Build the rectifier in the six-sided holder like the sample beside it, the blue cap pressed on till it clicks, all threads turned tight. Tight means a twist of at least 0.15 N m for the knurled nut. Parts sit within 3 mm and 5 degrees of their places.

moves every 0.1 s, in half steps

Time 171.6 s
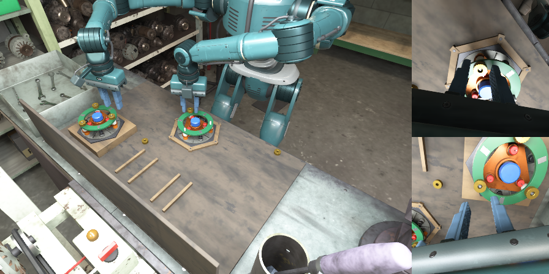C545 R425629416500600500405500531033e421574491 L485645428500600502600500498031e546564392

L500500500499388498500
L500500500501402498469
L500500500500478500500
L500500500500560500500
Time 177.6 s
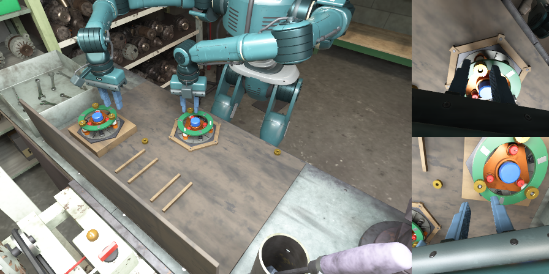C545 R425629416500600500405500531033e421574491 L485645428501600502600499498031e546565392

L500500500499388498500e496480507
L500500500500402500469
L500498500500478500500
L500500500500560500500
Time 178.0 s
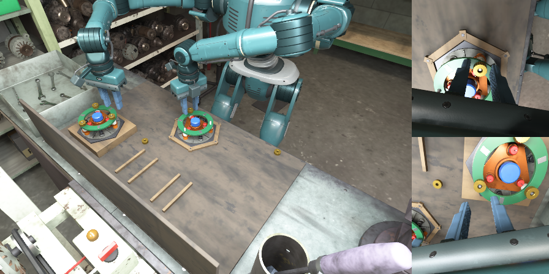C545 R425629416500600500405500531033e421574491 L485645428500600502586499551031e545562393

L500500500501604502500
L500500500501612502500
L500500500501612502500
L500502500501612502500
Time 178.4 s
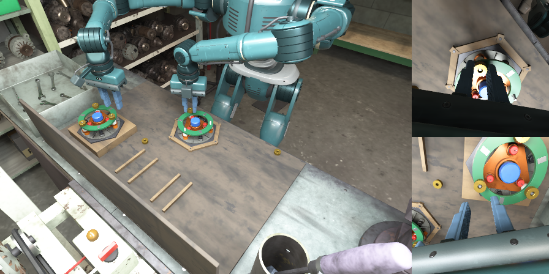C545 R425629416500600499405500531033e421574491 L485645428501600502597500476019e546565391

L500500500501612502500
L500500500499612502500
L498500501499612502500
L498500501501614502500
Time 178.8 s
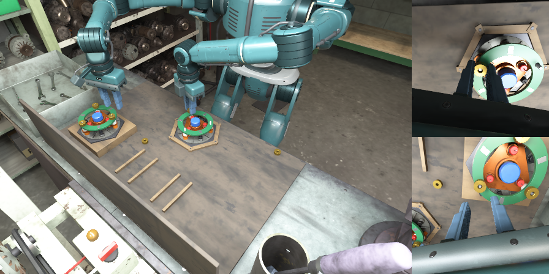C545 R425629416500600499405500531033e421574491 L485645428501600501550501413018e546567391

L498500501501614502500
L498500501501612502500
L498500501503612503500
L498500501503614503500
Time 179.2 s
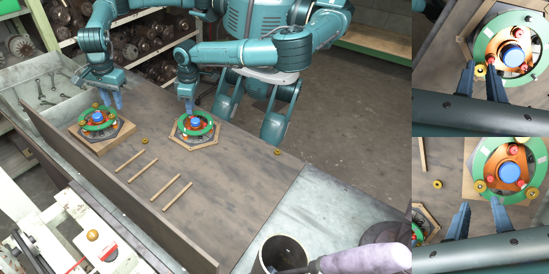C545 R425629416500600499405500531033e421574491 L485645428501600501470502405018e547570390

L498500501501614504500
L498500501501612502500
L499500502501612502500
L499500502501612502500
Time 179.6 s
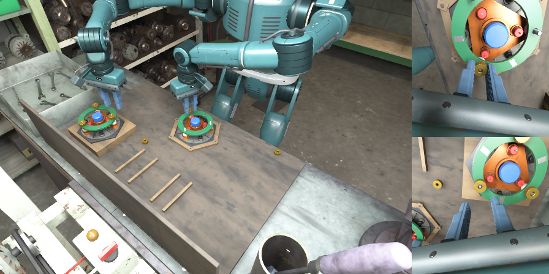C545 R425629416500600500405500531033e421574491 L485645428501600502410501457018e547571390

L499500502501612502500
L499500502501614502500
L501500502502614501500e500498500
L501500502502612501500
